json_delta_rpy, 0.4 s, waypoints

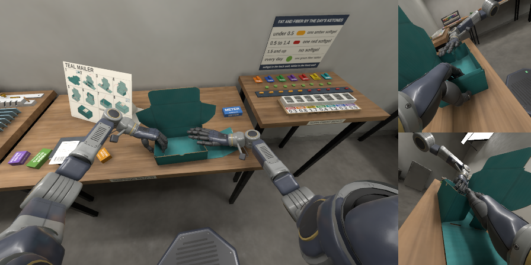R 509 -93 14, 10 66 -74, 32 68 66, 27, tips 52 105 75, 26 140 101, 4 154 102, -17 145 97, -39 123 86. L 510 113 36, -28 -21 -94, -1 98 -21, 23, tips 16 -31 123, 21 -67 125, 4 -70 125, -12 -72 122, -27 -69 109. Base. Head -9 50. Camera 106 -13 623, 63 -10 -77, -16 -99 0

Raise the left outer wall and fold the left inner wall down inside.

{"right": {"position": {"x": -0.9, "y": 0.8, "z": -9.8}, "rotation": {"roll": -0.2, "pitch": 2.5, "yaw": -0.1}, "thumb": {"thumb_x": -0.2, "thumb_y": -0.5, "thumb_z": 0.2}, "index": {"index_x": 0.7, "index_y": 2.9, "index_z": -3.8}, "middle": {"middle_x": -0.2, "middle_y": -0.7, "middle_z": -0.3}, "little": {"little_x": -3.3, "little_y": -3.0, "little_z": 1.0}}, "left": {"position": {"x": -0.1, "y": 2.9, "z": -8.6}, "rotation": {"roll": 0.4, "pitch": 0.7, "yaw": -0.1}, "grip": 0.02, "thumb": {"thumb_x": 0.3, "thumb_y": -9.2, "thumb_z": -2.9}, "index": {"index_x": -0.5, "index_y": 12.2, "index_z": -3.2}, "middle": {"middle_x": 0.0, "middle_y": 4.7, "middle_z": -1.4}, "ring": {"ring_x": 0.0, "ring_y": 2.7, "ring_z": -1.0}, "little": {"little_x": -0.1, "little_y": 0.8, "little_z": 0.0}}, "base": {"forward": 0.0, "left": 0.1, "turn_left": 0.0}}
